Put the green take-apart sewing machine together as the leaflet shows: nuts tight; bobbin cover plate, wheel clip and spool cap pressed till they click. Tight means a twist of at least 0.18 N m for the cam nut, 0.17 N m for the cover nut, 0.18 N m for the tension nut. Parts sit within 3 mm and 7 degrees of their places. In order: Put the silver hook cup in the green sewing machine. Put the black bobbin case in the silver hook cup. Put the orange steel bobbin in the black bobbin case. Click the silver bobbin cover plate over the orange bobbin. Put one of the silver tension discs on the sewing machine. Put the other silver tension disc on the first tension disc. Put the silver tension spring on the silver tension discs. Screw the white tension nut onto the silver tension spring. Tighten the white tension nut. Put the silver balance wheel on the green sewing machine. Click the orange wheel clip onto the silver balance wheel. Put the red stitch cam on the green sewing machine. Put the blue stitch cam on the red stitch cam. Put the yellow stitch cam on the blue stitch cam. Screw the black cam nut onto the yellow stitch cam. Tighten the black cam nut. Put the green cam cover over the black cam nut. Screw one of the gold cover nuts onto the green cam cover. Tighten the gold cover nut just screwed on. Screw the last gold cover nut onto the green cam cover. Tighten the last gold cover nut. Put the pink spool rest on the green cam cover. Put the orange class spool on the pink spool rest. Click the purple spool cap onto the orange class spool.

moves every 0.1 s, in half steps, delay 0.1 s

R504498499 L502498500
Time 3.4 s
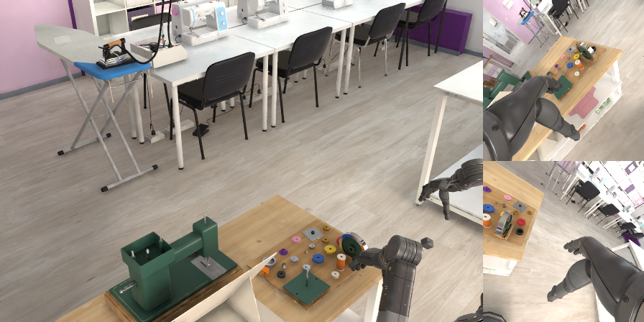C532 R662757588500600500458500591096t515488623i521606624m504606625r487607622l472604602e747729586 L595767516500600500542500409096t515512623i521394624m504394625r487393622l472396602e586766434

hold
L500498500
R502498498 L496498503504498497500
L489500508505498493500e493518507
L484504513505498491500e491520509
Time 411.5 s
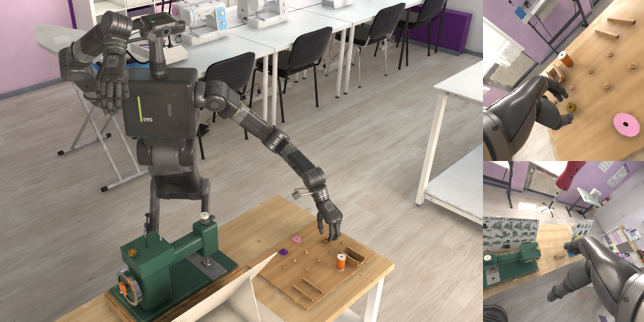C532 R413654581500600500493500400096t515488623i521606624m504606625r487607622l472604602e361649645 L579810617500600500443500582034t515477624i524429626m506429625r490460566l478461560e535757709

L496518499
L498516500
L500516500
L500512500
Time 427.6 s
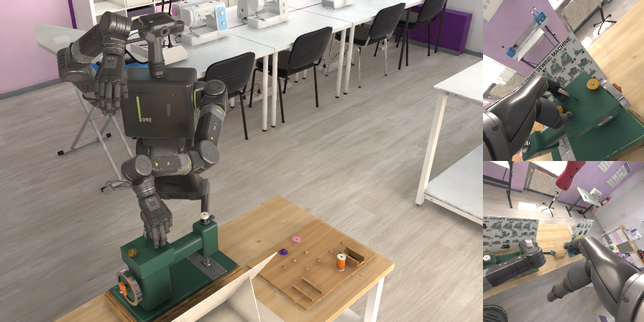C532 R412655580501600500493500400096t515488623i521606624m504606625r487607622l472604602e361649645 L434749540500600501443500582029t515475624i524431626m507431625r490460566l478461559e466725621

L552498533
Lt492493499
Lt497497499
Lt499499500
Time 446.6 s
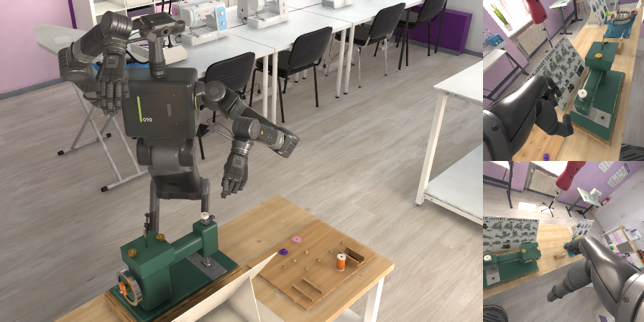C532 R413654580501600500493500400096t515488623i521606624m504606625r487607622l472604602e361649645 L486736585466594505501495600026t516482608i516425607m506457573r490460566l479461559e541731662

L576522549501504506500e553450605
L567524542501504504500e531474584
L571532540500502502500e511514573
L579542540e494554564
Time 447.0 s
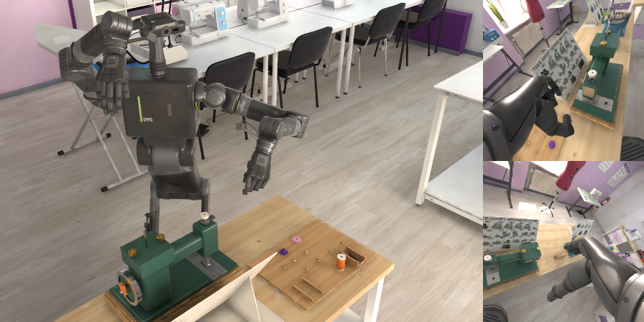C532 R413654581501600500493500400096t515488623i521606624m504606625r487607622l472604602e361649645 L503740595461592506505495600028t516483607i516423607m506457574r490460566l479461560e552724683

L586556543502498498500
L588566545501496494500
L586574543500494488500
L583580542502492486500
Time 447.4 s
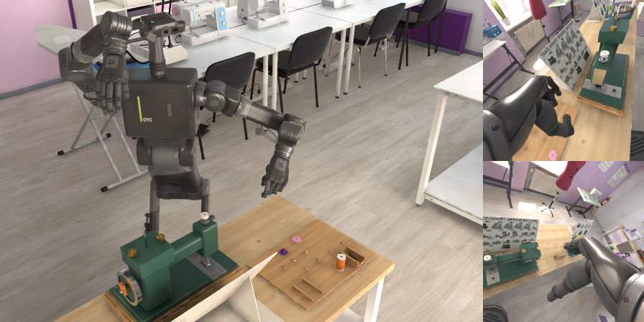C532 R413654581501600500493500400096t515488623i521606624m504606625r487607622l472604602e361649645 L519750603461592506504496600028t516483607i516423607m506457574r490460566l479461560e549736695

L575584539502490484500
L569588538501488482500
L564594537501488478500
L560596533501488478500
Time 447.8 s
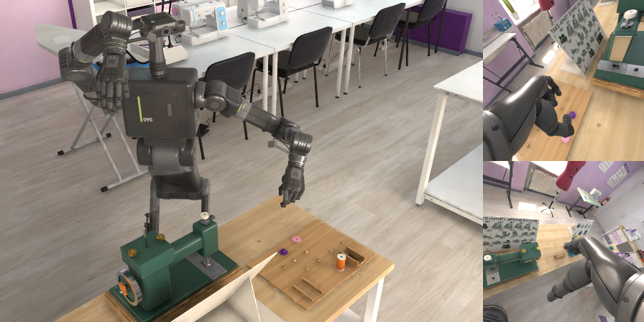C532 R413654581500600500493500400096t515488623i521606624m504606625r487607622l472604602e361649645 L536767611471596503497496600028t516483607i516423607m506457574r490460566l479461560e544746706

L551600531499488478500
L543606530499486478500
L534610525499486478500
L527610520499488478500
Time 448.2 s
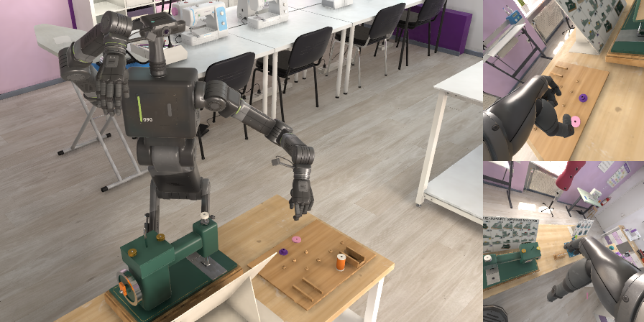C532 R413654581500600500493500400096t515488623i521606624m504606625r487607622l472604602e361649645 L547788617485599501488497599028t516483607i516423607m506457574r490460566l479461560e537753715

L516600514499490482500
L507590509500492486500
L502570502500494490500
L498552500499496492500
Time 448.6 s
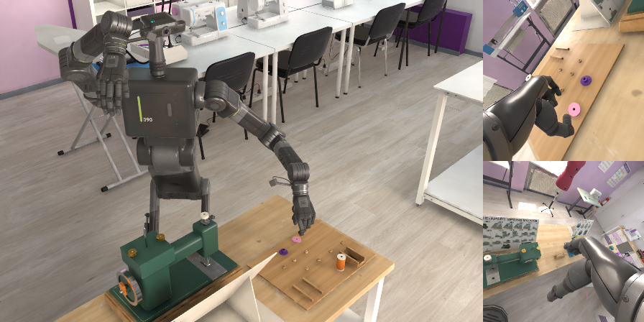C532 R413654581500600500493500400096t515488623i521606624m504606625r487607622l472604602e361649645 L552809620497600500481499598028t516483607i516423607m506457574r490460566l479461560e530759719

L498528500
hold
hold
hold
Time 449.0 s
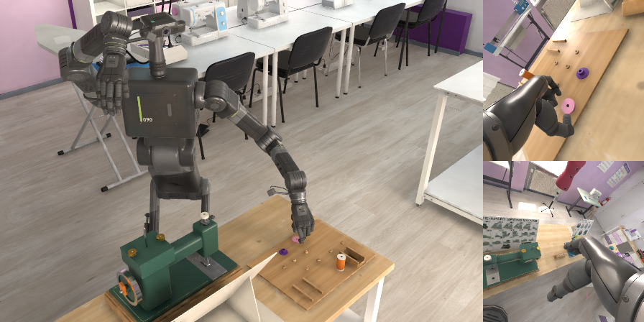C532 R413654581500600500493500400096t515488623i521606624m504606625r487607622l472604602e361649645 L553816620500600500479500598028t516483607i516423607m506457574r490460566l479461560e528762719

hold
hold
L498496498
L495496497
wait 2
L498498500
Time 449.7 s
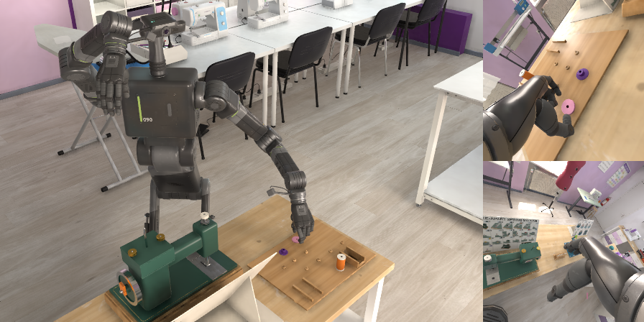C532 R413654581500600500493500400096t515488623i521606624m504606625r487607622l472604602e361649645 L552816620500600500479500598028t516483607i516423607m506457574r490460566l479461560e528762718

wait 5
L498508502
L498516502
L498520502
L498516500
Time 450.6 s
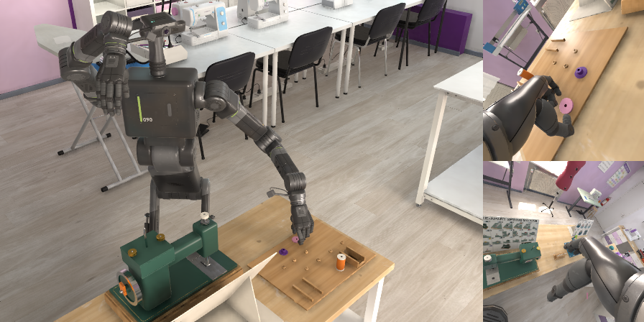C532 R413654581500600500493500400096t515488623i521606624m504606625r487607622l472604602e361649645 L552818620500600500479500598028t516483607i516423607m506457574r490460566l479461560e527763718

L498510500
hold
hold
Lt500495500i500505501
hold
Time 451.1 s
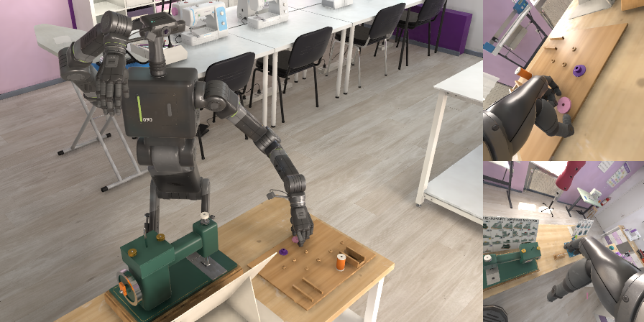C532 R413654581500600500493500400096t515488623i521606624m504606625r487607622l472604602e361649645 L552820620500600500479500598028t516483607i516423607m506457574r490460566l479461560e526763718

Li500505500
Lt501497500i501505500
L498502502i501505500
Li501505500
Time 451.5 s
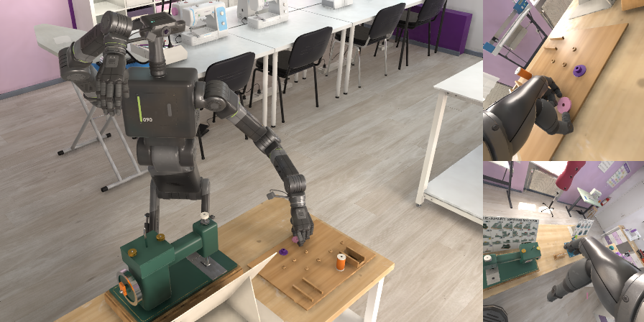C532 R413654581500600500493500400096t515488623i521606624m504606625r487607622l472604602e361649645 L552820620500600499479501598021t516478607i517428607m506457574r490460566l479461560e526763718

Lt500499500i500505500
Lt500500499i500501500
L498504502t500497499i500503499m500500498r500500499l500500499
Lm500500497r500500497l500500498
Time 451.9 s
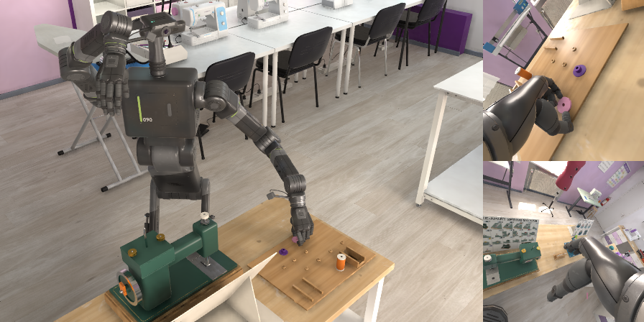C532 R413654581500600500493500400096t515488623i521606624m504606625r487607622l472604602e361649645 L552820620500600499479501598019t517478606i517431607m506457574r490460566l479461560e526763718

L498504502t500496499i500504499l501500497
L498504500t500496499m500500497r500500497
L498506500t500496499i501506499m500500497r500500497l501499498
Lt500495499m500500497l500499498
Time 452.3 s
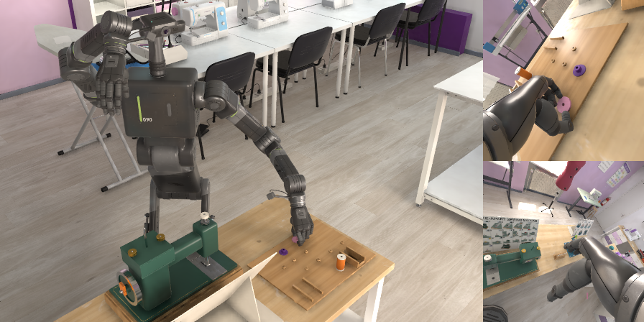C532 R413654581500600500493500400096t515488623i521606624m504606625r487607622l472604602e361649645 L552820620500600499479501598018t517477606i517431607m506457570r490460563l479461557e526763718

Li501507498m500500497r500500497l500500498
Lt500494498m500500497l500500498
hold
Lt500493498i501508498m500499497r500499498l500499498
hold
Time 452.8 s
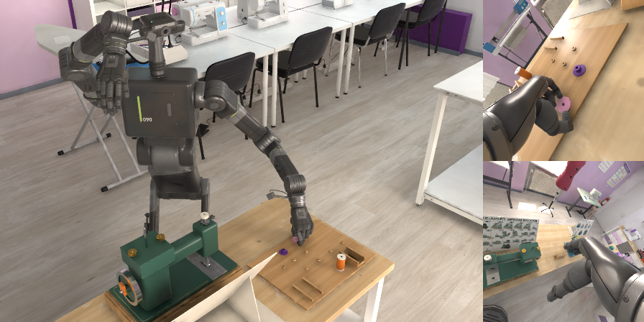C532 R413654581500600500493500400096t515488623i521606624m504606625r487607622l472604602e361649645 L552820620500600499479501598018t517476606i517431607m506457566r490460560l479460554e526763718

L498502500
L496490499m500499498r499499498l500499498
L489472494
L473452482500502502500
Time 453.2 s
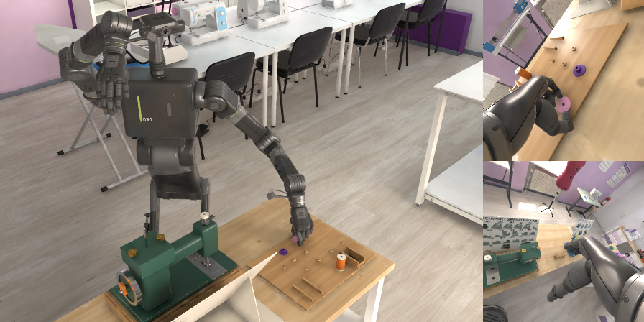C532 R413654581500600500493500400096t515488623i521606624m504606625r487607622l472604602e361649645 L552820620500600500479500598018t517476607i517431608m506456564r490459558l478459552e527763718

L455438469499506504500r500498499
L440428455497508507500
L431420448495508509500
L429416444495510509500
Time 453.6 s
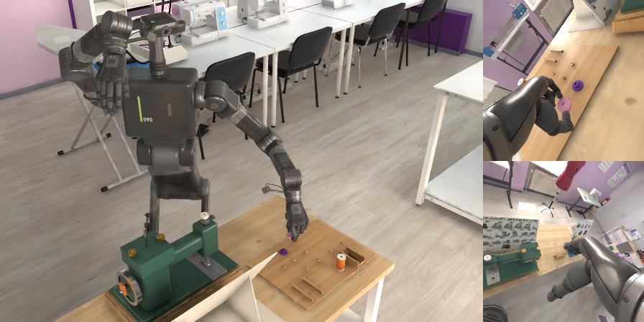C532 R413654581500600500493500400096t515488623i521606624m504606625r487607622l472604602e361649645 L545810615497600499482501598018t517476607i517431608m506455563r490457556l478459551e528763715

L427416445495510509500
L427416445496510511500
L426416443496510511500
L428420442497510509500
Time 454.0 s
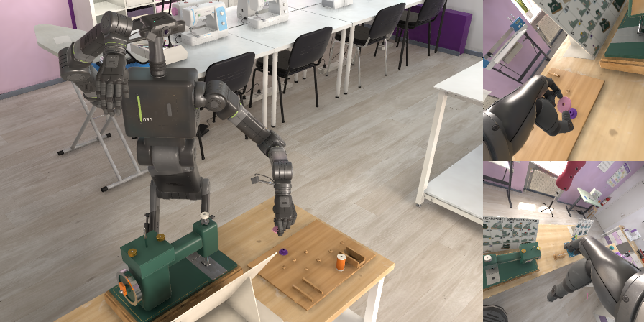C532 R413654581500600500493500400096t515488623i521606624m504606625r487607622l472604602e361649645 L530793603491600496488503599018t517476607i517431608m506455563r490457556l478459551e531762706

L428420442497510509500
L426418443497508509500
L426418443497506507500
L426420441497506505500i502509496
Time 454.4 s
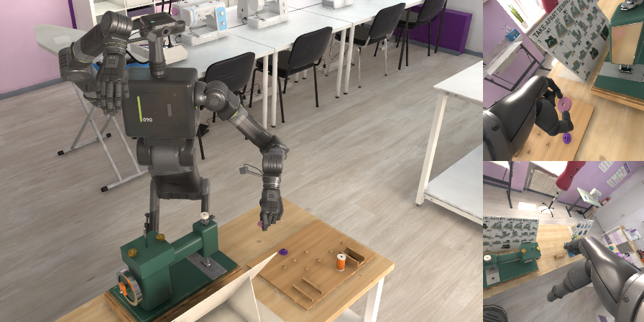C532 R413654581500600500493500400096t515488623i521606624m504606625r487607622l472604602e361649645 L516777591485599495494504600018t517476607i517431608m506455563r490457556l478459551e533759690

L426422441
L424422439
L424424439t500492498i501508497
L422426439500498498500
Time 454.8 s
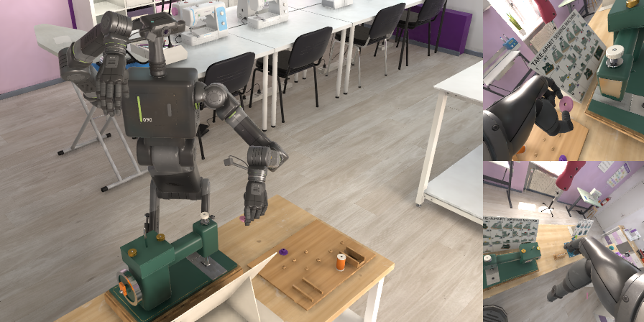C532 R413654581500600500493500400096t515488623i521606624m504606625r487607622l472604602e361649645 L501762579483598495497505600017t517476607i518433607m506455563r490457556l478459551e529756670

L420428440501496496500
L418430438501492494500
L415430436501492494500
L411436437503492491500
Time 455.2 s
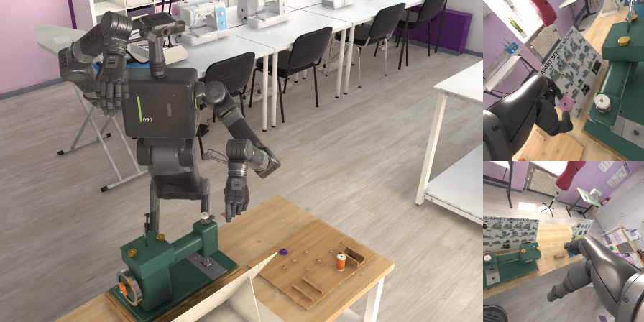C532 R413654580500600500493500400096t515488623i521606624m504606625r487607622l472604602e361649645 L486748566485599495494504600017t516476607i517433607m506455563r490457556l478459551e519749649

L407440437503490491500
L406448440503490491500
L402454440502490490500
L396464443502490490500
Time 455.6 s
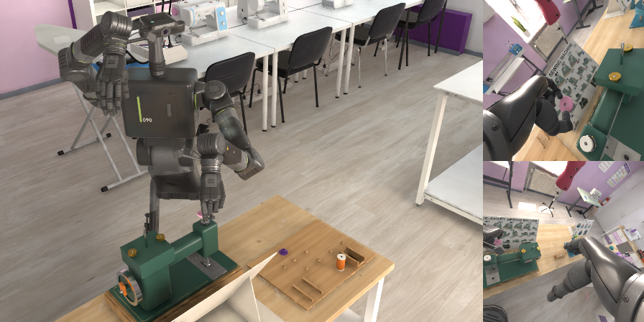C532 R413654580500600500493500400096t515488623i521606624m504606625r487607622l472604602e361649645 L468737553491600497488502599017t516476607i517433607m506455563r490457556l478459551e503738632

L391472446502490490500
L387482453503490491500t501491496e403430462
L388488459501492494500e407430472
L400496467499494496500e414444483
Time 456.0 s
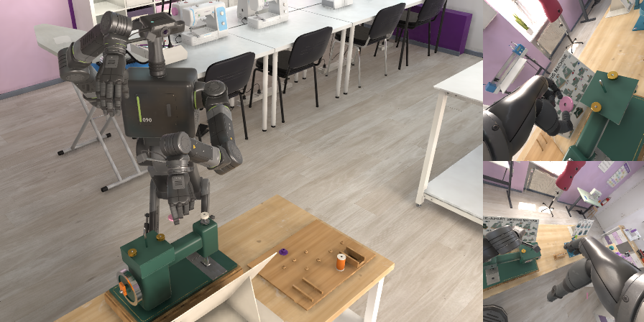C532 R413654580500600500493500400096t515488623i521606624m504606625r487607622l472604602e361649645 L448732542498600500481499598017t517476607i517433607m506455563r490457556l478459551e483724621

L413504475
L439510485
L463512494
L484510498
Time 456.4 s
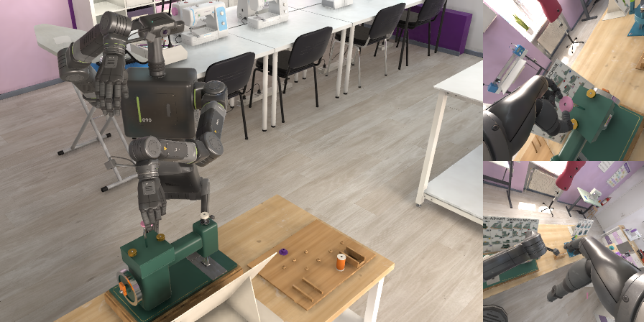C532 R412654580501600500493500400096t515488623i521606624m504606625r487607622l472604602e361649645 L430732536500600501479500598017t517476607i517432608m506455563r490457556l478459551e468715619

hold
hold
hold
hold
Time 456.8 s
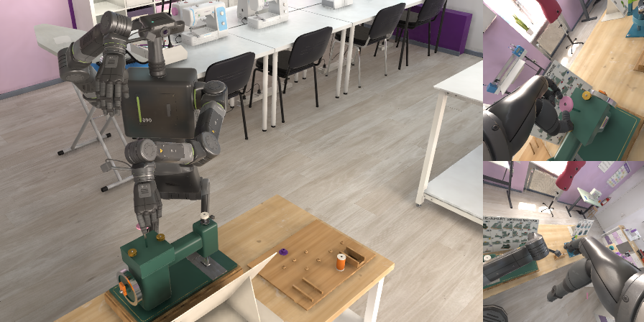C532 R413654580501600500493500400096t515488623i521606624m504606625r487607622l472604602e361649645 L428733536500600500479500598017t517476607i517432608m506455563r490457556l478459551e466715619

hold
hold
L501498504
hold
hold
L501498504
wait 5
L503496504
L505498503
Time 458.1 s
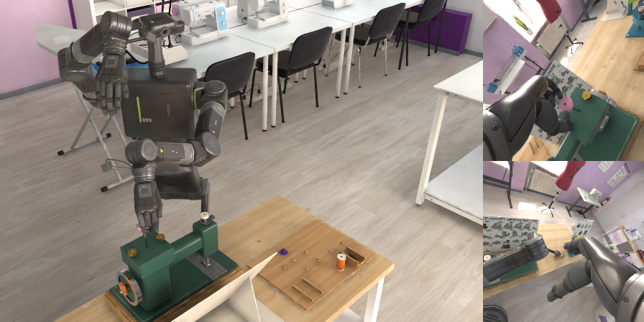C532 R413654580501600500493500400096t515488623i521606624m504606625r487607622l472604602e361649645 L428734536500600500479500598017t517476607i517432608m506455563r490457556l478459551e467716619

L507500503
hold
L500500502
L498504502
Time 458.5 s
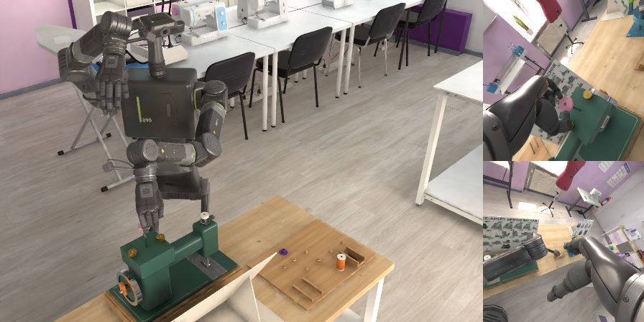C532 R413654580501600500493500400096t515488623i521606624m504606625r487607622l472604602e361649645 L429734536500600500479500598017t517476607i517432608m506455563r490457556l478459551e467716619

L499506504
L501508504
L501506504
L500506502
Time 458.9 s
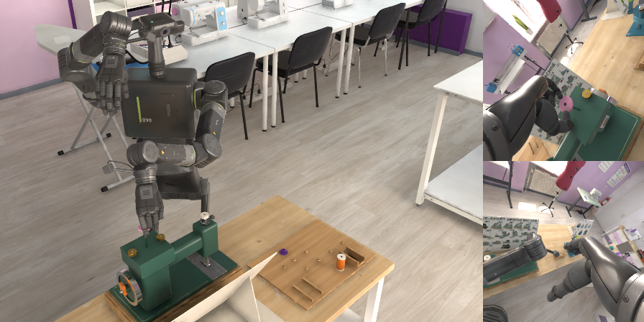C532 R413654581501600500493500400096t515488623i521606624m504606625r487607622l472604602e361649645 L429736536500600500479500598017t517476607i517432608m506455563r490457556l478459551e467717619

L500506502
L500508502
L500506502
hold
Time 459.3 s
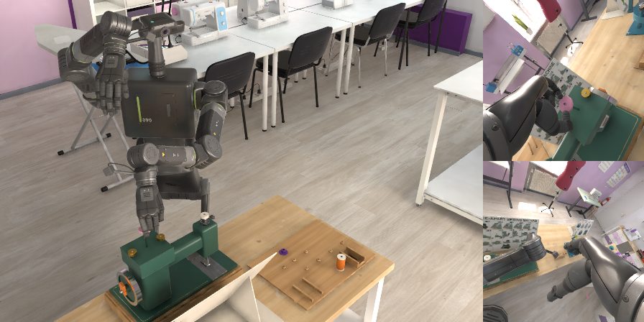C532 R413654581501600500493500400096t515488623i521606624m504606625r487607622l472604602e361649645 L429737536500600500479500598017t517476607i517432608m506455563r490457556l478459551e468719620

hold
hold
L500508502
L498520502
L500534502
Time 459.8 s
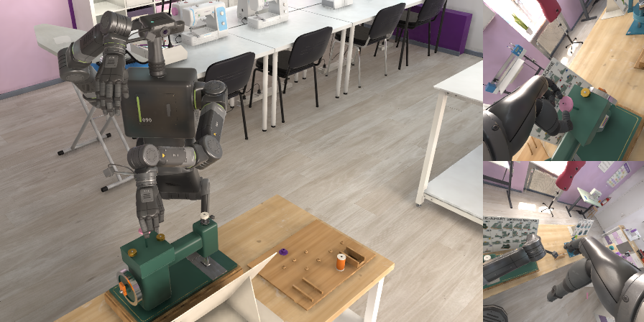C532 R413654581501600500493500400096t515488623i521606624m504606625r487607622l472604602e361649645 L429739536500600500479500598017t517476607i517432608m506455563r490457556l478459551e468719620

L500538502
L500534502
L498528502
L498524502
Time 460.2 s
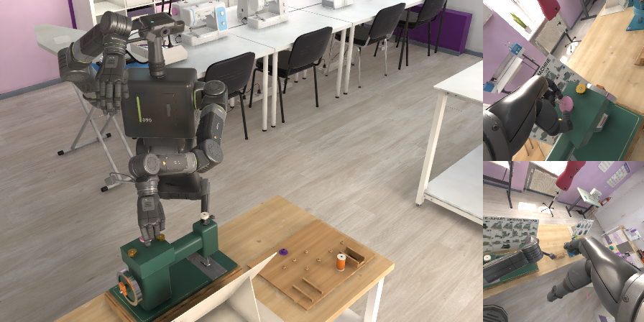C532 R413654581501600500493500400096t515488623i521606624m504606625r487607622l472604602e361649645 L429746536500600500479500598017t517476607i517432608m506455563r490457556l478459551e468724621

L500524502
L500516502
L500508502
hold
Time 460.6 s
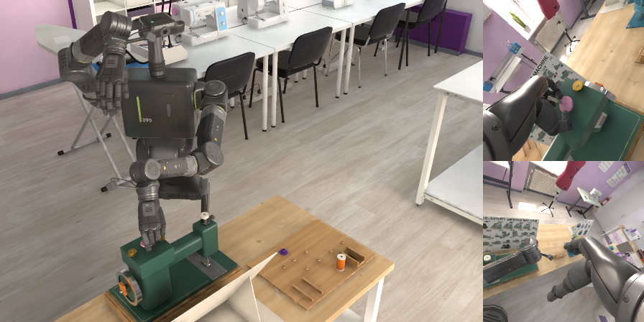C532 R413654580501600500493500400096t515488623i521606624m504606625r487607622l472604602e361649645 L429750536500600500479500598017t517476607i517432608m506455563r490457556l478459551e469726622

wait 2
Lt501493497i501506498
Lt500498499i500502499
Lt500501500i500499500
Lt500502500
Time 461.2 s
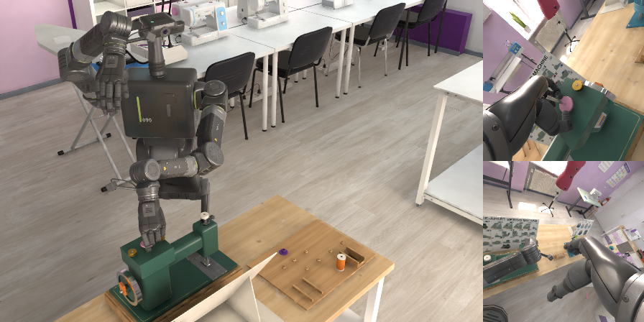C532 R413654581501600500493500400096t515488623i521606624m504606625r487607622l472604602e361649645 L429751536500600500479500598017t517476607i517432608m506455563r490457556l478459551e469727622

L498498502t500503500i500498500
Lt499504500i499495500m500501502r500501501l500501501
Lt499505500i499493500m500501506r500500503l501502503
Lr500501504l501502505
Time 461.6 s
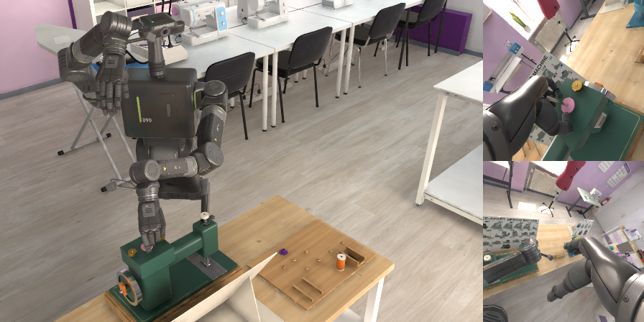C532 R413654580501600500493500400096t515488623i521606624m504606625r487607622l472604602e361649645 L429751536500600500479500598022t516479607i517429608m506455564r490457556l478459551e469727622

Lm500500506r500503504
Lm500500506r500502506
Ll500500502
Lm500500504r500500504
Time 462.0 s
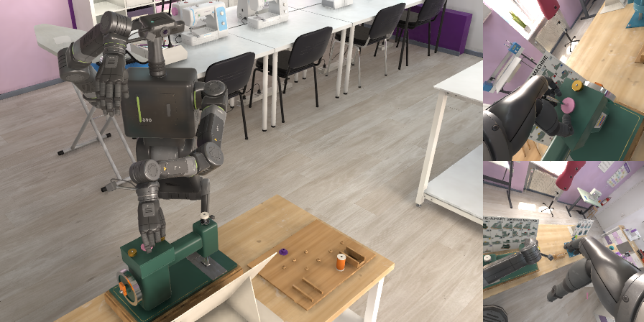C532 R413654581501600500493500400096t515488623i521606624m504606625r487607622l472604602e361649645 L429751536500600500479500598027t516482607i516424608m506456572r490460563l479461556e469727622

Ll500500502
Lr500500502
L500496502r500500501l500500502
L500488502
L500480502
L499468504
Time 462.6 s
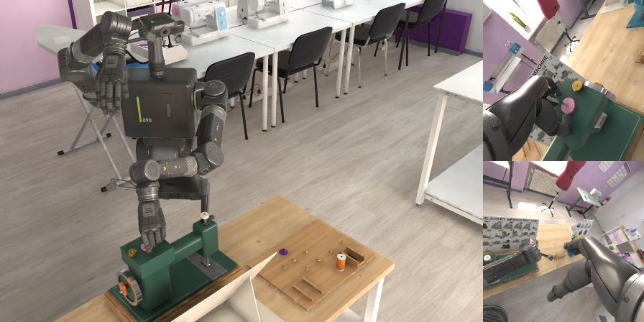C532 R413654580501600500493500400096t515488623i521606624m504606625r487607622l472604602e361649645 L429750536500600500479500598027t516482607i516424608m506456574r490460566l478461559e469726622

L499458504
L498446502
L500440502
L500438502
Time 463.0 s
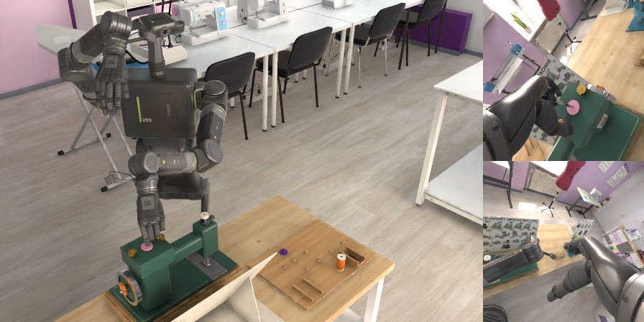C532 R413654580501600500493500400096t515488623i521606624m504606625r487607622l472604602e361649645 L429743536500600500479500598027t516482607i516424608m506456574r490460566l478461559e468722621

L501442504
L501452504
L500462502
L500478502
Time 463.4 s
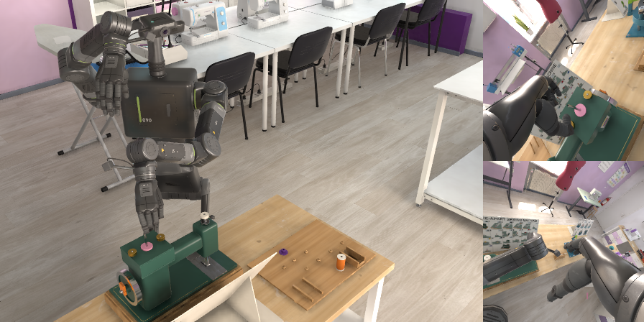C532 R413654581501600500493500400096t515488623i521606624m504606625r487607622l472604602e361649645 L429732536500600500479500598027t516482607i516424608m506456574r490460566l478461559e467716619

L500488502
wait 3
Lt501500501i500499502
Lt502504507i500492510m500500511
Lt502514515i501481516m499486534
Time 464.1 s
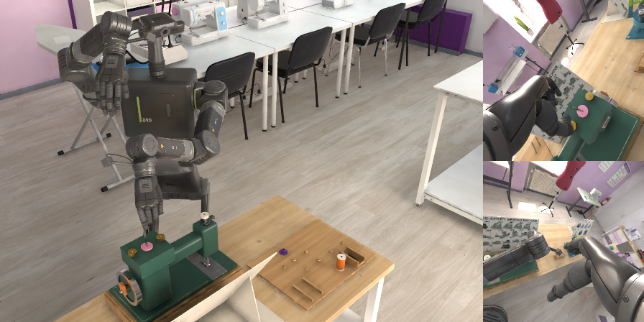C532 R413654580501600500493500400096t515488623i521606624m504606625r487607622l472604602e361649645 L429729536500600500479500598027t516482607i516424608m506456574r490460566l478461559e466714619

Lt498524515i505475514m499464547
Lt498525509i506482507m500442539
Lt499516502i505490500m501456518
Lt500506499i504497499m501473502
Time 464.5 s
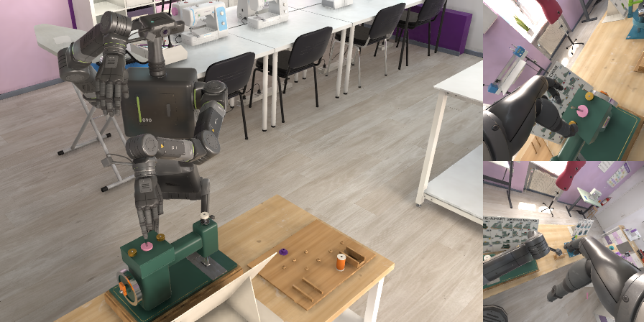C532 R413654580501600500493500400096t515488623i521606624m504606625r487607622l472604602e361649645 L429729536500600500479500598079t516505624i520398625m505425622r490460566l478461559e466714619

Lt499503499i502498499m501488499
hold
hold
hold
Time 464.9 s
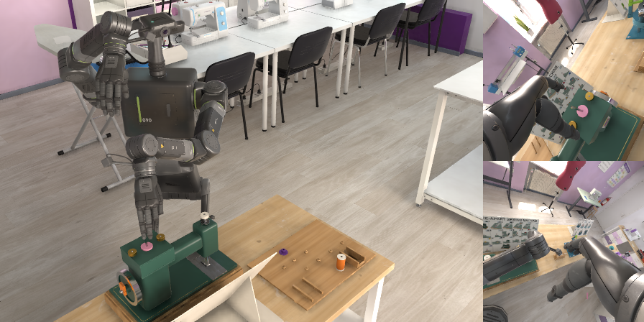C532 R413654580501600500493500400096t515488623i521606624m504606625r487607622l472604602e361649645 L429729536500600500479500598096t515512623i523399626m506395625r490460566l478461559e466714619

Lm500499500
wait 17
L503498504t500497501i501498499m500501500
L517498503t500488502i501503500m500506500
L537500502t500483502i501509500m500512500
L561504505m500512500e551516500
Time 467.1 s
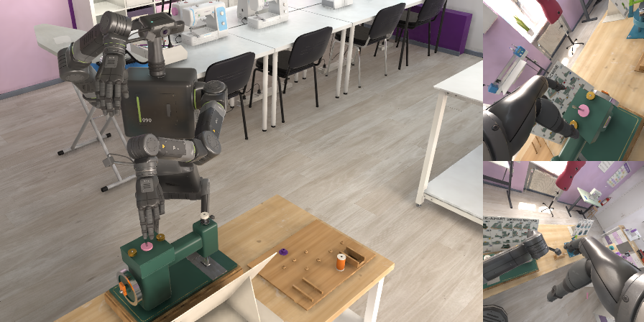C532 R413654580501600500493500400096t515488623i521606624m504606625r487607622l472604602e361649645 L431729536500600500479500598091t515506624i524403627m506397625r490460566l478461559e467714619

L580508508t500490500i500504498m500512500e567524504
L597514513498498500500t500491500i500505499m500512500
L608520518t500489500i500510500m500512500
L615524523498496502500t500489500i500511500m500512500
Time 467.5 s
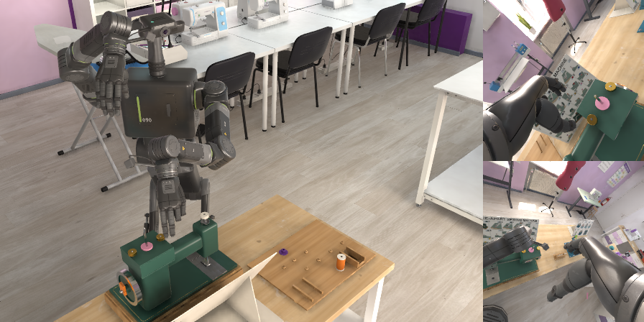C532 R413654580501600500493500400096t515488623i521606624m504606625r487607622l472604602e361649645 L448732537500600499478501598065t515491625i524410626m506413625r490460566l478461559e479720620

L613526527498496502500t500491500i500510500m500512500
L610530534498496502500t500493500i500510500m500505500
L611532536498496500500t500498500i500505500m500505500
L607536538498496500500t500501500i500501500m500501500
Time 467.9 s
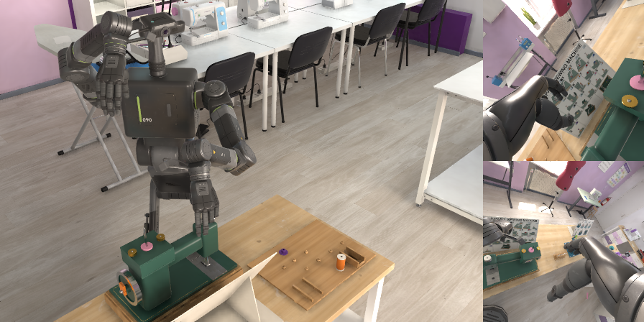C532 R413654580501600500493500400096t515488623i521606624m504606625r487607622l472604602e361649645 L471738543498600497476502597041t515481625i524424626m506425625r490460566l478461559e497729626

L605538540498496500500t501496499i500502499m500505499r500500499l501500500e583534556
L604540543498496502500t500499500i500502500m500501500r499500500
L606542542498496502500t500495499i500504499m500502499r500500499
L604544543498496502500t500501500i500501500m500499500r500500501
